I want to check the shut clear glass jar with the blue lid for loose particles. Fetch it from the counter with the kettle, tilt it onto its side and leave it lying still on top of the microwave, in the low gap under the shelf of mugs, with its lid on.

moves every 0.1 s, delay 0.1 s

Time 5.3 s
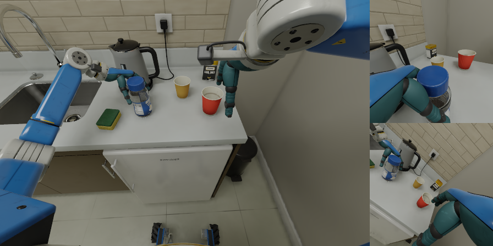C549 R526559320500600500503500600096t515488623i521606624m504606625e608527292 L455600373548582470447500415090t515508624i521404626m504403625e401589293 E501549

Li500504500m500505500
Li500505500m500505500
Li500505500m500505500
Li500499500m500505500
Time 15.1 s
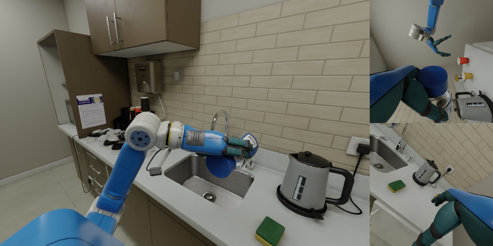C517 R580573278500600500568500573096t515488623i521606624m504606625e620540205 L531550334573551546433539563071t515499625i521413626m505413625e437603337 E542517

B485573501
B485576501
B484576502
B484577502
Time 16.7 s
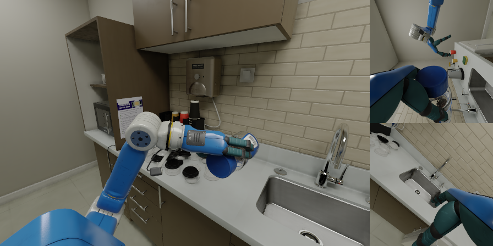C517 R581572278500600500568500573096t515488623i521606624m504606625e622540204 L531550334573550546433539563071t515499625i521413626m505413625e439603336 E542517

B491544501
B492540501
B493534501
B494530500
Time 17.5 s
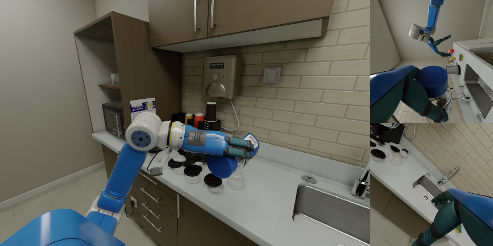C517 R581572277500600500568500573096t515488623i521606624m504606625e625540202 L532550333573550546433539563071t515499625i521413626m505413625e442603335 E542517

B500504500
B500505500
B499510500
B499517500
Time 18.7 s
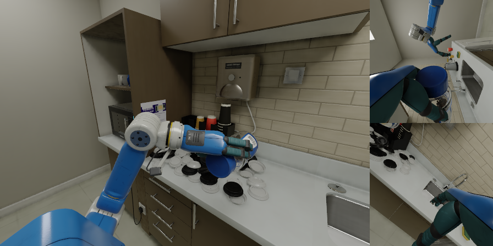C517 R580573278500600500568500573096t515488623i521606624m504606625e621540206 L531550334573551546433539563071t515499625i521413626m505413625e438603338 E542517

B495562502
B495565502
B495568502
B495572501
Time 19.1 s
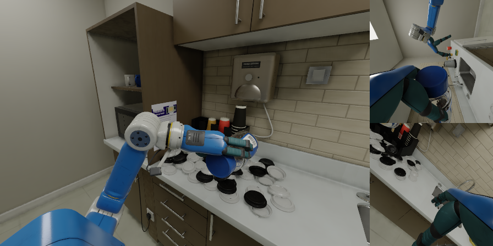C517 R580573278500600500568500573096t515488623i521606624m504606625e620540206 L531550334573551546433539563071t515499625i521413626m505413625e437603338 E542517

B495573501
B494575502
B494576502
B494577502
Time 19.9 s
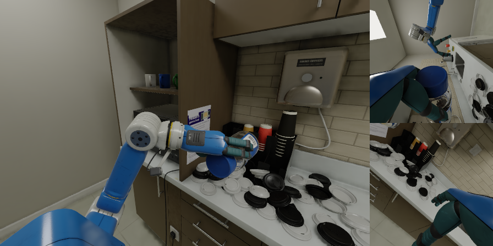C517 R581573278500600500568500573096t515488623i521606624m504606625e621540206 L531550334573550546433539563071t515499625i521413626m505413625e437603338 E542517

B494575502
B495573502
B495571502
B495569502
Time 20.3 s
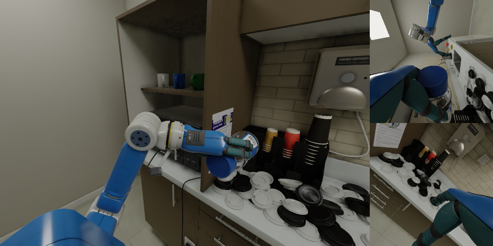C517 R581572278500600500568500573096t515488623i521606624m504606625e622540205 L531550334573550546433539563071t515499625i521413626m505413625e438603337 E542517

B495566501
B495562501
B496558501
B496554502
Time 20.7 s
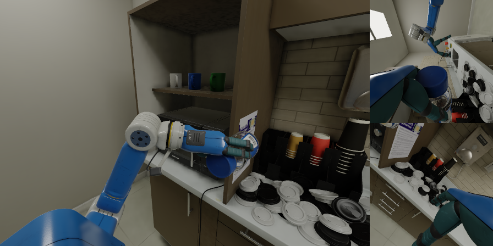C517 R581572278500600500568500573096t515488623i521606624m504606625e622540204 L531550334573550546433539563071t515499625i521413626m505413625e439603336 E542517

Lt501456495 B497550501
B497544501
B497539501
B497534501
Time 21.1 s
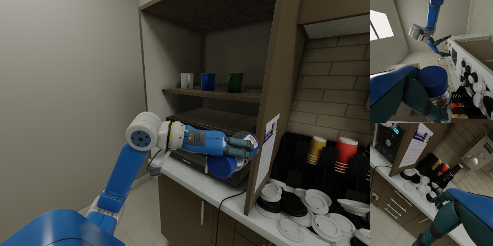C517 R581572277500600500568500573096t515488623i521606624m504606625e623540203 L532550333573550546433539563071t517499625i521413626m505414625e440603336 E542517

B498529501
B499524501
B499518500
B499512500
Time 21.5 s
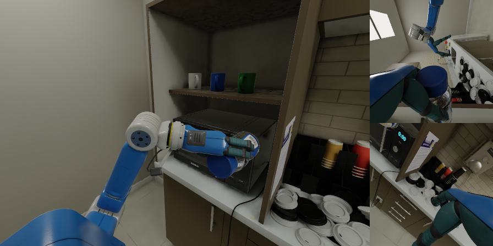C517 R581572277500600500568500573096t515488623i521606624m504606625e624540202 L532550333573550546433539563071t517499625i521413626m505414625e441603335 E542517

B499506500
B502506500
B507515500
B513529501
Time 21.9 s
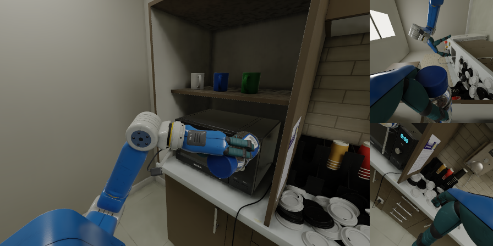C517 R581572278500600500568500573096t515488623i521606624m504606625e624540204 L532550333573550546433539563071t517499625i521413626m505414625e441603337 E542517

Lt498456495i499533495 B518543501
L491501511 B522552501
B524557501
B524556501
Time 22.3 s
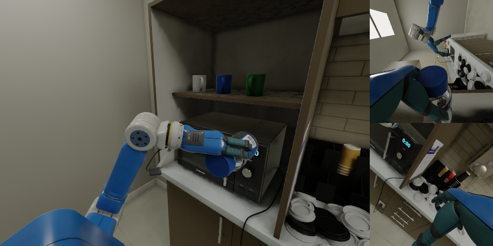C517 R580573279500600500568500573096t515488623i521606624m504606625e620540209 L530550335573551546433539563071t516499625i522413626m505414625e437604339 E542517

B523551501
B519541501
B513529501
B507516500
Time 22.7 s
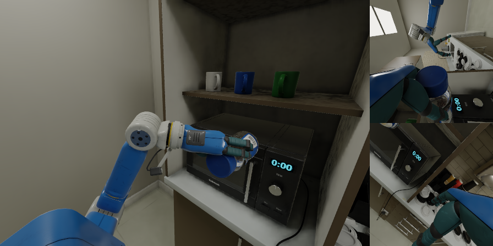C518 R581572277501600499568500573096t515488623i521606624m504606625e625540201 L532551333573550546433540563071t516499625i522413626m505414625e442603334 E542517

hold
hold
hold
hold
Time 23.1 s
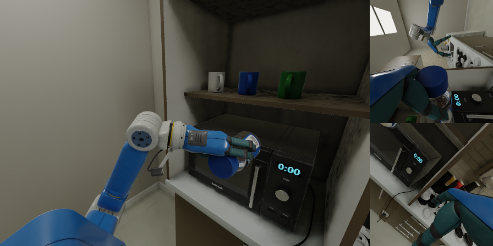C517 R582572277500600500568500573096t515488623i521606624m504606625e625540201 L532550333573550546433539563071t516499625i522413626m505414625e442602335 E542517

hold
hold
hold
hold
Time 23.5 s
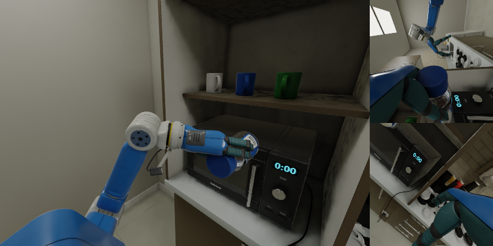C517 R581573278500600500568500573096t515488623i521606624m504606625e624540203 L531550334573551546433539563071t516499625i522413626m505414625e441603335 E542517

hold
hold
hold
L501497499
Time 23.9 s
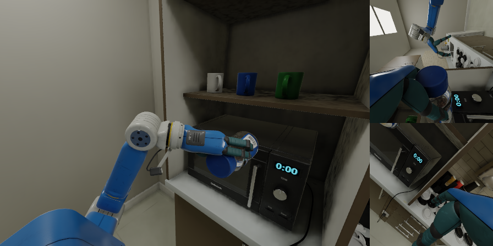C517 R581572278500600500568500573096t515488623i521606624m504606625e624540203 L531550334573550546433539563071t516499625i522413626m505414625e441603335 E542517

L507497507
L516497517501500500500
L526498527502500501500
L533498534
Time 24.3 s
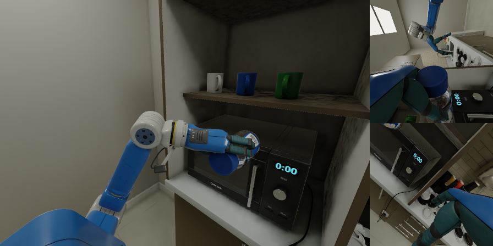C517 R581572278500600500568500573096t515488623i521606624m504606625e624540203 L536550339573551546433539563071t516499625i522413626m505414625e444601337 E542517

L537498538502500501500
L540497541502500500500
L540497542502500500500t497456495e534490511
L540498542502500500500
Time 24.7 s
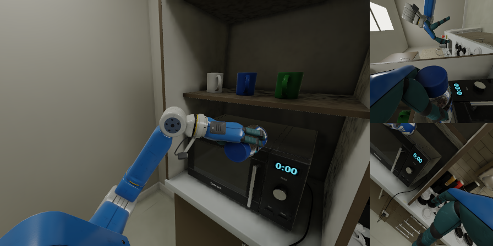C517 R581573278500600500568500573096t515488623i521606624m504606625e624540203 L551551355572551547432537564071t516499625i522413626m505414625e455597341 E542517

L540499542
L541499542
L540499542
L539498540
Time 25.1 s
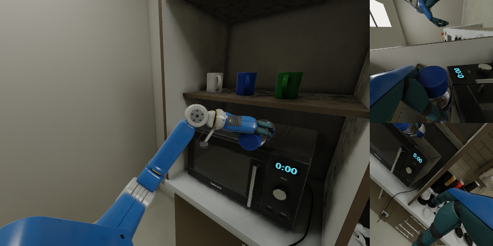C517 R581572278500600500568500573096t515488623i521606624m504606625e624540203 L567552372572551547432536564071t515499625i522413626m505413625e469592344 E542517

L535498536
L531497531
L524497524
L518496517
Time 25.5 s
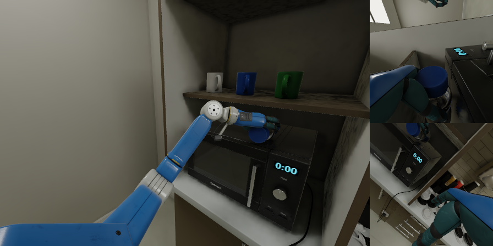C517 R580572278500600500568500573096t515488623i521606624m504606625e623540203 L581553387572551547432536564071t515499625i522413626m505413625e481585345 E542517

L511497510
L506499506
L503501502t500456495
L501501501
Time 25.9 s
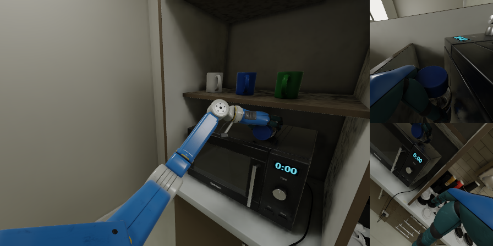C517 R580572278500600500568500573096t515488623i521606624m504606625e623540203 L586554392572551547432536564071t514499625i522413626m505413625e485583345 E542517

L500501499
L499502498
hold
L499499497
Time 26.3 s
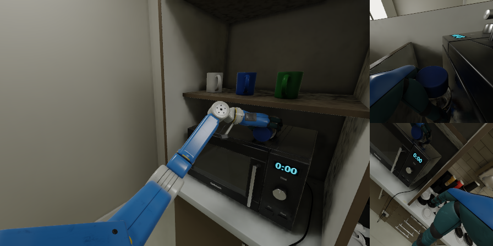C517 R580572278500600500568500573096t515488623i521606624m504606625e623540203 L586555393572551548432536564071t514499625i522413626m505413625e485584344 E542517

hold
Lt502456495
hold
L500499498t501478500i499517499m500508499
Lt499500500i501500500m500501500
L499498498t500502500i500498500m500498500
L499497498t500503500i500496500m500496500
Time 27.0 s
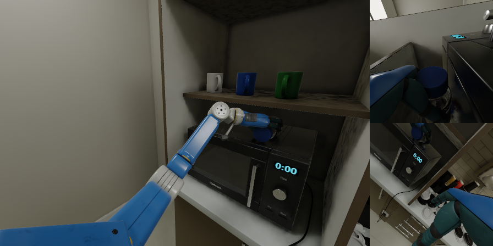C517 R581572278500600500568500573096t515488623i521606624m504606625e624540203 L586555393572551548432536564075t514502625i522411626m504412625e486584345 E542517

Lt501507499i500488500m500483500
L500496499t501509498i500482498m500480500
L500496499t501508498i500487498m500486499
L500496499
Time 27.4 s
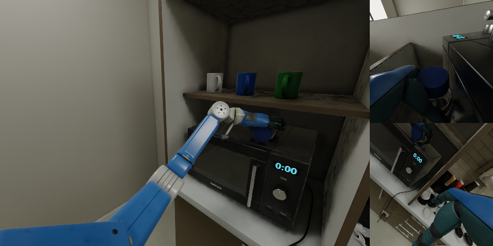C517 R581572278500600500568500573096t515488623i521606624m504606625e624540203 L586555393572550548432536565096t515510623i522394624m504394626e486583345 E542517

L497497496
L492497491i500501500
L486497484
L480497477
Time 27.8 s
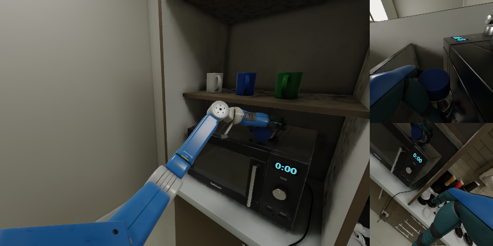C517 R580572278500600500568500573096t515488623i521606624m504606625e624540203 L584554390572550548432536565096t515512623i522395624m504393625e483585345 E542517

L473497471
L467496465
L462496462
L458496461
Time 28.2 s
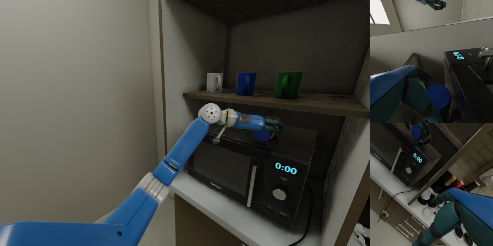C517 R581572278500600500568500573096t515488623i521606624m504606625e624540203 L572553378572550548432535564096t515512623i522394624m504393625e471592344 E542517

L453496464
L450496469
L450497473
L452497477
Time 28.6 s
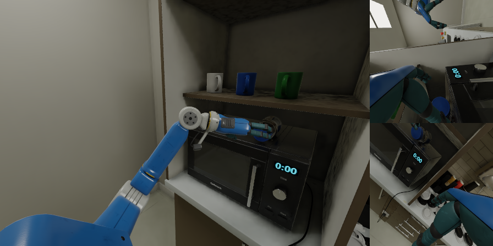C517 R581572278500600500568500573096t515488623i521606624m504606625e624540203 L553552366572550548432536564096t515512623i522394624m504393625e455597342 E542517

L458497481
L464497484
L476498489
L488498494
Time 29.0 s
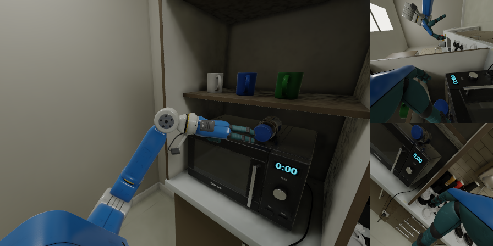C517 R581572278500600500568500573096t515488623i521606624m504606625e624540203 L539552360572550548432536564096t515512623i522394624m504393625e445600338 E542517

hold
hold
hold
hold
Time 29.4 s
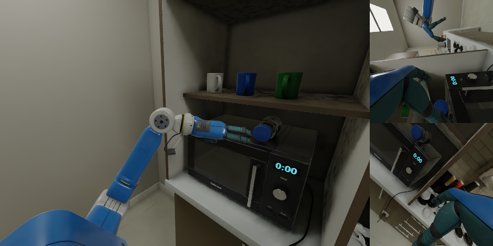C517 R581572278500600500568500573096t515488623i521606624m504606625e624540203 L538552359572550548432536564096t515512623i522394624m504393625e444600338 E542517

hold
hold
hold
hold
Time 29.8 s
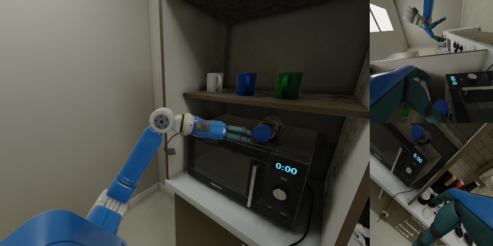C517 R581572278500600500568500573096t515488623i521606624m504606625e624540203 L538552360572550548432536564096t515512623i522394624m504393625e444600338 E542517

hold
hold
hold
hold
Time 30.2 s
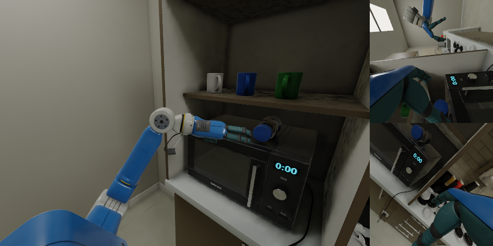C517 R581572278500600500568500573096t515488623i521606624m504606625e624540203 L538552360572550548432536564096t515512623i522394624m504393625e444600338 E542517

done
